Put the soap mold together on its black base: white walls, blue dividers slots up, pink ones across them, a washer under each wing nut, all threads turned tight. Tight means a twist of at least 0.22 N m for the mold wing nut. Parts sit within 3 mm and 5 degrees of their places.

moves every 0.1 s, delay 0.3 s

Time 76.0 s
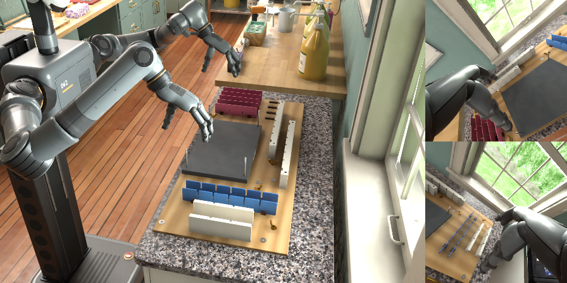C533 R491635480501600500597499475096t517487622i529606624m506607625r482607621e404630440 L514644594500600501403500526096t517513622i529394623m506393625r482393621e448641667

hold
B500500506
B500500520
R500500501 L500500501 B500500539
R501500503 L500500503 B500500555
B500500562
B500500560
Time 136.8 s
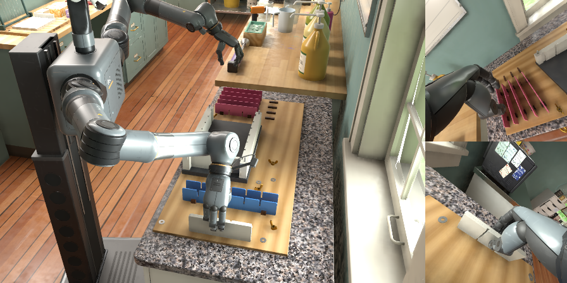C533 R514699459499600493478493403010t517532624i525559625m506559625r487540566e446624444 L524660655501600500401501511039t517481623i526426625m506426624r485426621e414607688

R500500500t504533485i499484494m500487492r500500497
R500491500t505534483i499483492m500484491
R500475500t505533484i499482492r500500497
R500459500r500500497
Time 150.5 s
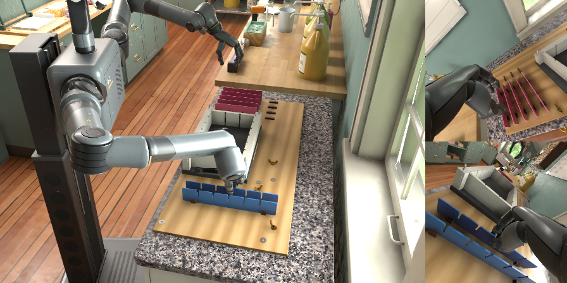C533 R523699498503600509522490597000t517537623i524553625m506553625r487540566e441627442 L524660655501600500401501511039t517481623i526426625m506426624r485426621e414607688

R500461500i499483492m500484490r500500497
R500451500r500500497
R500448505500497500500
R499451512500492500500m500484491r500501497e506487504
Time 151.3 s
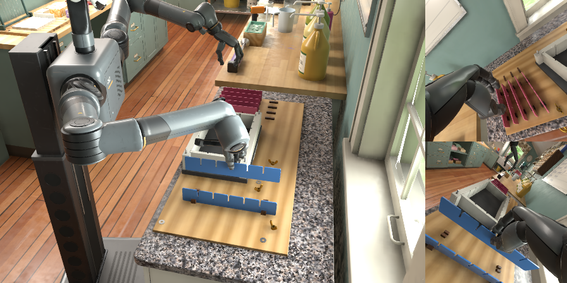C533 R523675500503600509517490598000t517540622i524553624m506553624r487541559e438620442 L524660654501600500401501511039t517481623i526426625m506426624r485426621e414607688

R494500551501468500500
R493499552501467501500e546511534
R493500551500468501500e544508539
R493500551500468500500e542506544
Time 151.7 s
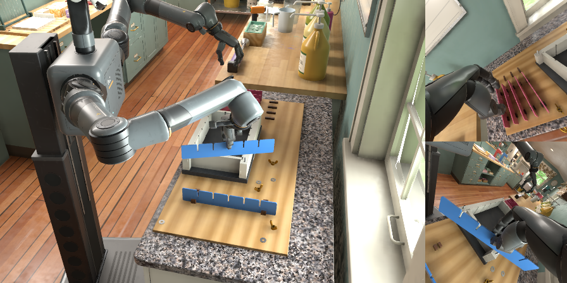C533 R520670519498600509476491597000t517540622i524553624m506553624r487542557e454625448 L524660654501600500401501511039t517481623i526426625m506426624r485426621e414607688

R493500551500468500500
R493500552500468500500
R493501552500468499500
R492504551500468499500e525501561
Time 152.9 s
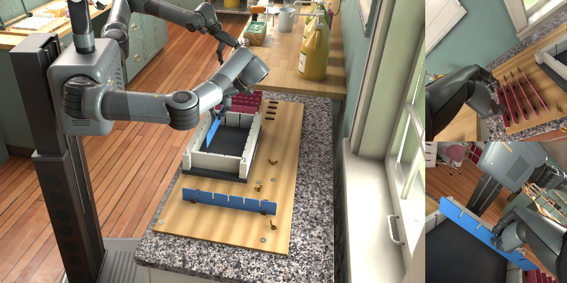C533 R513676569490599501403490522000t517540622i524553624m506553624r486542556e487633499 L524660655501600500401501511039t517481623i526426625m506426624r485426621e414607688

hold
hold
hold
hold
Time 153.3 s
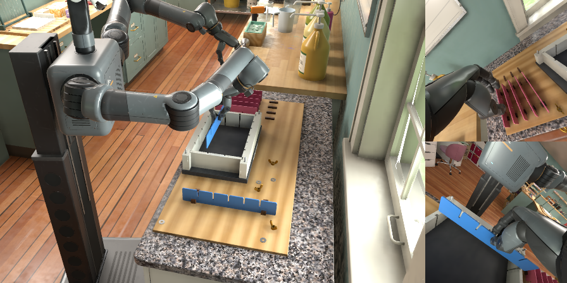C533 R513676569490600501403490522000t517540622i524553624m506553624r486542556e487633499 L524660655501600500401501511039t517481623i526426625m506426624r485426621e414607688

R499504499500498499500
R499508499501496499500
R499506499
R500502499
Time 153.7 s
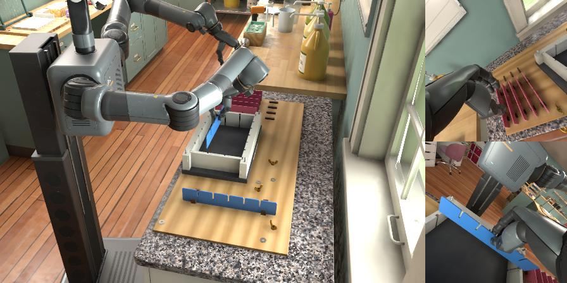C533 R513676569490600502403490522000t517540622i524553624m506553624r486542556e487633499 L524660654501600500401501511039t517481623i526426625m506426624r485426621e414607688

hold
hold
hold
hold
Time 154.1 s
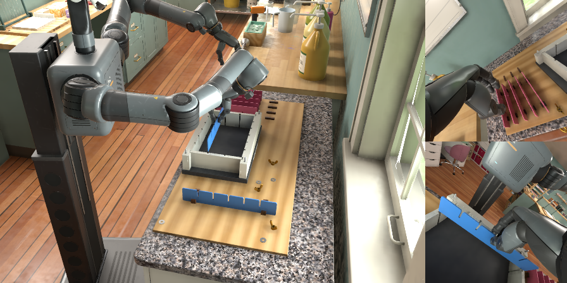C533 R512679568491600502402491519000t517540622i524553624m506553624r486542556e487634499 L524660655501600500401501511039t517481623i526426625m506426624r485426621e414607688

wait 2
R500500500
R500501500
R500502500
R500503500
R499504500
R498503500
R497501500
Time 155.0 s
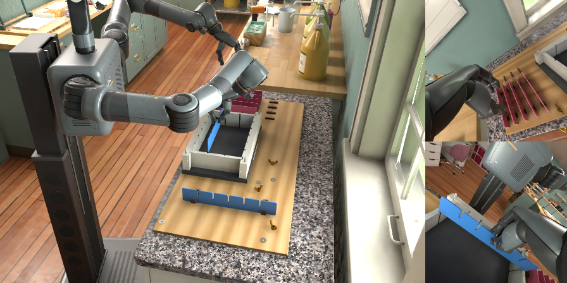C533 R513679568491600502402491519000t517540622i524553624m506553624r486542556e487634499 L524660655501600500401501511039t517481623i526426625m506426624r485426621e414607688

R499500500
R502501499
R504501499
R502501499
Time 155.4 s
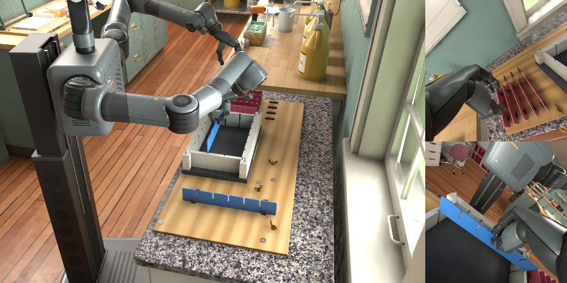C533 R512680568491600502402491519000t517540622i524553624m506553624r486542556e487635498 L524660655501600500401501511039t517481623i526426625m506426624r485426621e414607688

R499502500
R498503501
R499504500
hold
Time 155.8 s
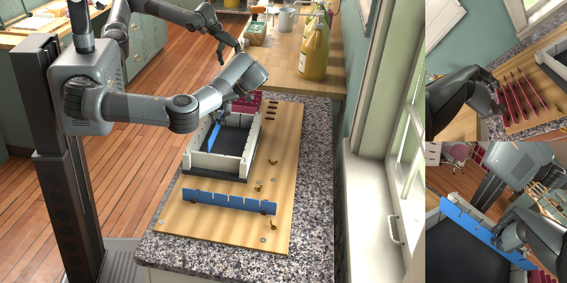C533 R513681568491600502402491519000t517540622i524553624m506553624r486542556e487635499 L524660655501600500401501511039t517481623i526426625m506426624r485426621e414607688

hold
hold
R499506500
R499513500
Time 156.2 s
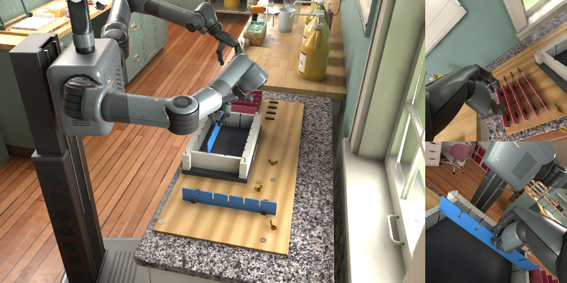C533 R513682568491600502402491519000t517540622i524553624m506553624r486542556e487636499 L524660655501600500401501511039t517481623i526426625m506426624r485426621e414607688

R500519500e500505502
R500520500499500500500
R500519500
R499517500t505529485m500483490r500501500
R500512500
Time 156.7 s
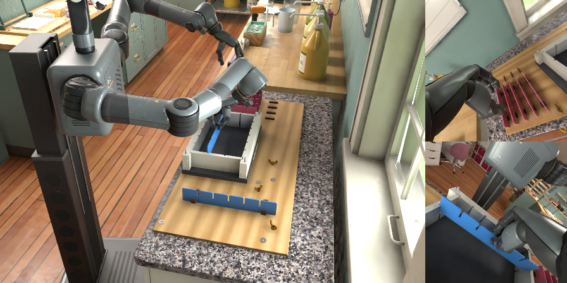C533 R512687568491600502402491519000t517540622i524553624m506552624r486542556e487638499 L524660655501600500401501511039t517481623i526426625m506426624r485426621e414607688

R500508500
R499505500
hold
R500502500
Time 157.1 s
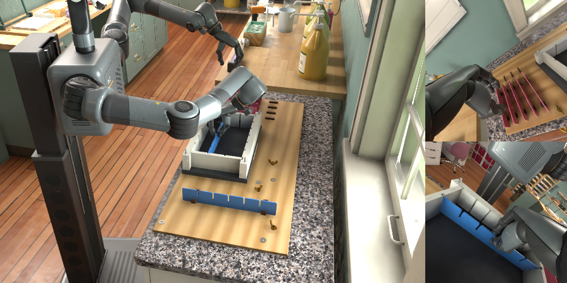C533 R512694568491600501402491519000t517540622i524553624m506552624r486543556e487641500 L524660655501600500401501511039t517481623i526426625m506426624r485426621e414607688

hold
Rt503523490i499487494m500487493
R500501500t501508497i500495498m500496498
Rt500499500i500501500m500501500
R500500500t500499500i500501500m500501500
Rt500499500i500502500m500502500
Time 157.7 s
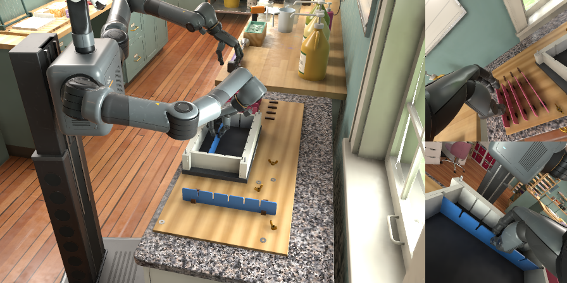C533 R512695568491600501402491519000t517540622i524553624m506552624r486543556e487641500 L524660654501600500401501511039t517481623i526426625m506426624r485426621e414607688

R500499500t500498500i500502500m500502500
R500497500t500495500i501506500m500507500r500499502
R500486500t500492500i501508500m500508500r500499505
R500473499t500494500r500499505
R500462495500502500500t500497501r500499505e501480492
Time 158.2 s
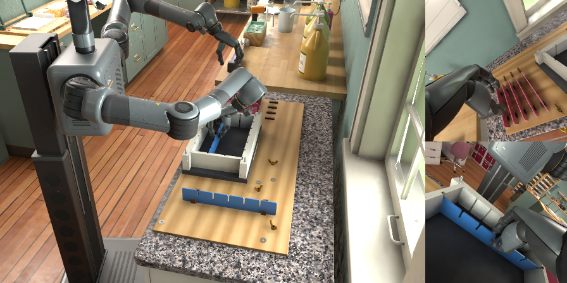C533 R512695568491600501402491519002t517537623i524556624m506555624r486543556e487641500 L524660655501600500401501511039t517481623i526426625m506426624r485426621e414607688

R501458488500507500500r500499505
R503470473500515501500r500499504
R504486458500523501500r500499503
R505497450500528501500
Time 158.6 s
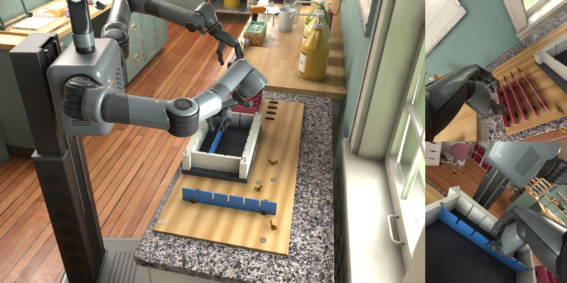C533 R513685568491600501402491520017t517530623i525563624m506563624r487542562e487637498 L524660655501600500401501511039t517481623i526426625m506426624r485426621e414607688

R505499448501529500500e471495442
R504500449501529500500r500500501e467492447
R504500450500528500500
R504500451500528501500
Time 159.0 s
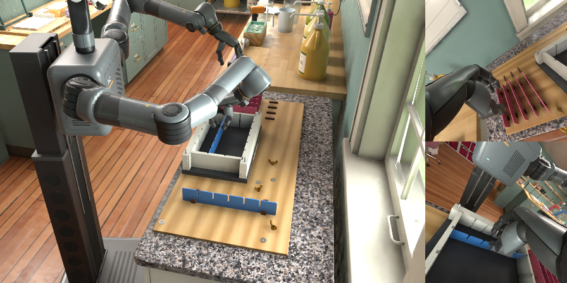C533 R514676552492600504413491549017t517530624i525564624m506563624r487540566e481633479 L524660655501600500401501511039t517481623i526426625m506426624r485426621e414607688

R505500450500529500500
R505501449500529500500e460486468
R504500449500528500500
R504500450500528500500
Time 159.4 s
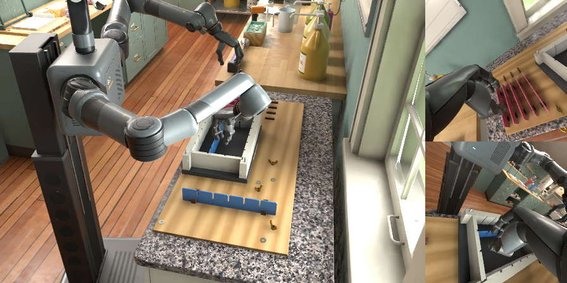C533 R517676531494600508441490580017t517530624i525564624m506563624r487540567e466631458 L524660655501600500401501511039t517481623i526426625m506426624r485426621e414607688

R504500451500528500500
R505501450499528500500
R504506453499527500500
R502521465500520500500
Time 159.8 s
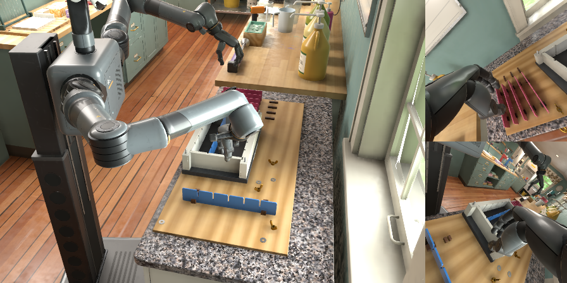C533 R519677509498599510480490597017t517530624i525564624m506563624r487540567e449625445 L524660654501600500401501511039t517481623i526426625m506426624r485426621e414607688

R501535480500512500500
R501536491
R501526498
R500514501
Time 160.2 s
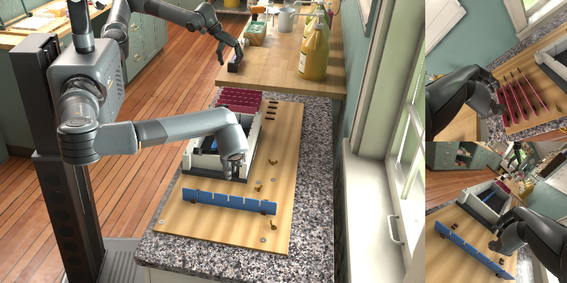C533 R521680490502599510517490598017t517530624i525564624m506563624r487540567e435620441 L524660654501600500401501511039t517481623i526426625m506426624r485426621e414607688

hold
hold
hold
hold
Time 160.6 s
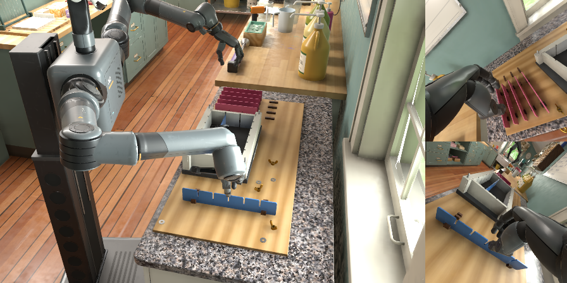C533 R521692488502600510522490597017t517530624i525564624m506563624r487540567e436624440 L524660654501600500401501511039t517481623i526426625m506426624r485426621e414607688

hold
R500500500
hold
hold
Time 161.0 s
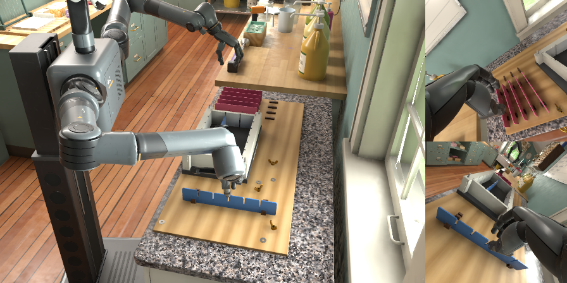C533 R521692488502600509521490597017t517530624i525564624m506563624r487540567e435624440 L524660655501600500401501511039t517481623i526426625m506426624r485426621e414607688

R500505500
R500510500500501500500
R500515500e503500501
R500515500e504501501
R500512500
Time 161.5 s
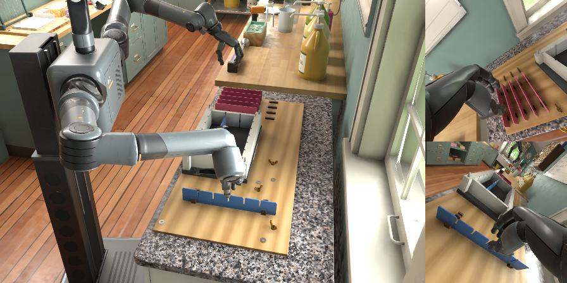C533 R521693488502600509522490597017t517530624i525564624m506563624r487540567e436624440 L524660655501600500401501511039t517481623i526426625m506426624r485426621e414607688

R499509500
R500505500
hold
hold
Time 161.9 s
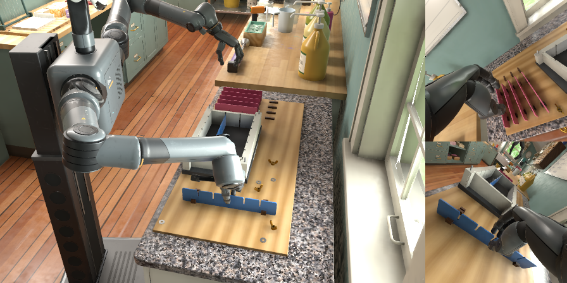C533 R521699488502600509522490597017t517530624i525564624m506563624r487540567e437625440 L524660655501600500401501511039t517481623i526426625m506426624r485426621e414607688

hold
Rt500506500i500496500m500495500
hold
Rt500506500i500496500m500495500
Rt500505500i500495500m500495500
Rt500505500m500495500
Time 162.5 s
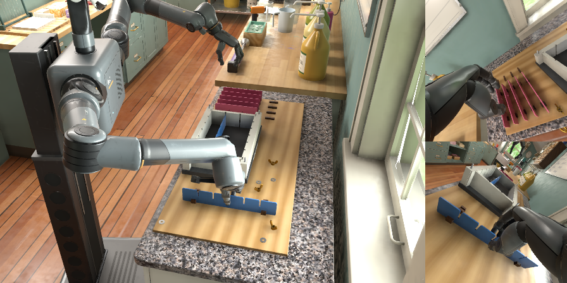C533 R521700488502600509522490597015t517531624i525563624m506562625r487540567e437626441 L524660655501600500401501511039t517481623i526426625m506426624r485426621e414607688

Rt500505500i500495500m500495500
Rt500501500i500495500m500499500
Rt500502499m500499499
Rt502515494i500495497m500493496r500500499
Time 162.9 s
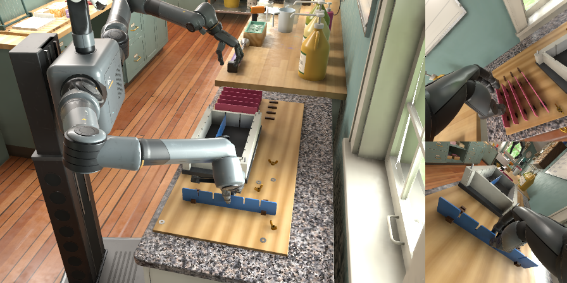C533 R521700488502600509522490597002t517538624i524557625m506556625r487540567e437625441 L524660655501600500401501511039t517481623i526426625m506426624r485426621e414607688

Rt504529487i499489494m500487493r500500497
Rt506536481i499484492m500483490
Rt505534482r500500497
R500491500m500482490r500500497
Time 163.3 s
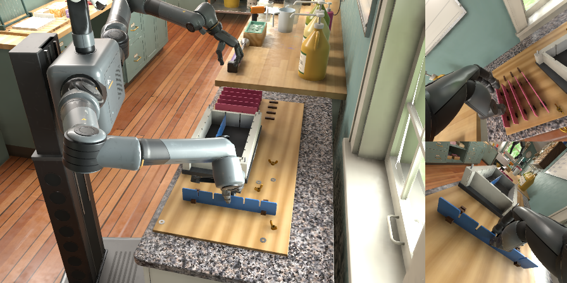C533 R521700488503600509522490597000t517539624i524554625m506554625r487540567e437625441 L524660655501600500401501511039t517481623i526426625m506426624r485426621e414607688

R500475500r500500497
R500460500r500500497
R500450500
R500448505500503500500r500500497
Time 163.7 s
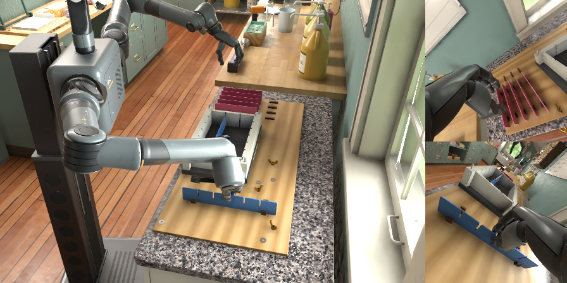C533 R521699488502600509522490597000t516541623i524554624m506554624r487540563e437625440 L524660654501600500401501511039t517481623i526426625m506426624r485426621e414607688

R501452514501508500500
R502465528500516500500
R503484543499525500500r500501499
R504496550500530500500
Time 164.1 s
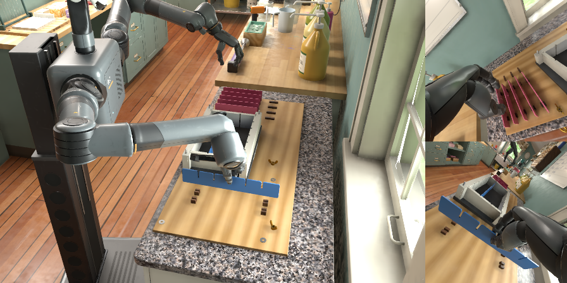C533 R521679489503600509524490597000t516541623i524554624m506554624r487540560e433619440 L524660654501600500401501511039t517481623i526426625m506426624r485426621e414607688

R504500549501529500500
R503500547501527499500i499483492r500501499
R503500546501525499500
R503500546501525499500e529514506
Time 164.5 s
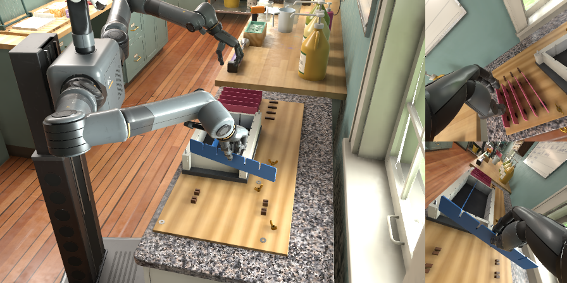C533 R522670504505600507554491584000t516541623i524554624m506554624r487541558e430615440 L524660654501600500401501511039t517481623i526426625m506426624r485426621e414607688

R503500548500527499500e541520511
R504500553500530499500e555526520
R505500556501533499500e566527534
R506500556501533499500
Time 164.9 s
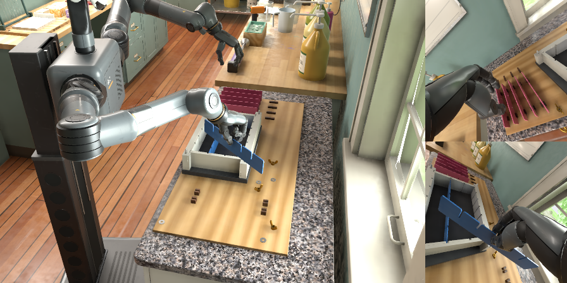C533 R523670523508600506581491558000t516541623i524554624m506554624r487542557e438619442 L524660654501600500401501511039t517481623i526426625m506426624r485426621e414607688

R505501556500532500500
R504504556499532500500
R502509545499526499500
R500517527499515499500
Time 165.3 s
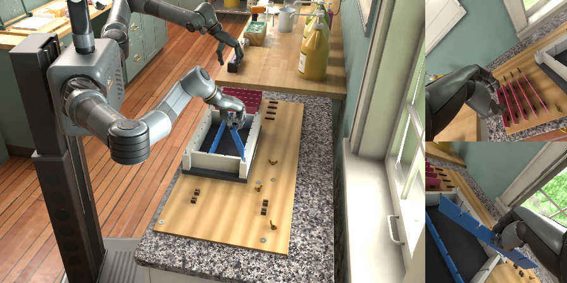C533 R525670546510599502598490516000t516541623i524554624m506554624r487542557e463629455 L524660654501600500401501511039t517481623i526426625m506426624r485426621e414607688

R500516510500506500500
R500509501
hold
R499500500500500500500
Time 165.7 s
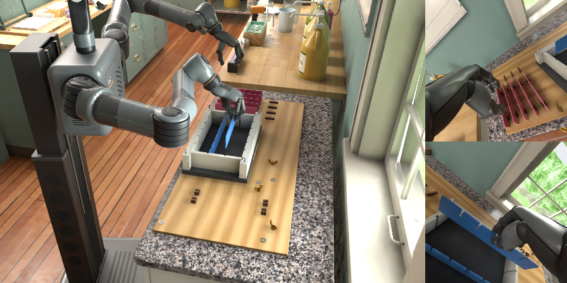C533 R526674565511599498597489480000t516541623i524554624m506554624r487542557e482635480 L524660655501600500401501511039t517481623i526426625m506426624r485426621e414607688

Re500495499
hold
hold
hold
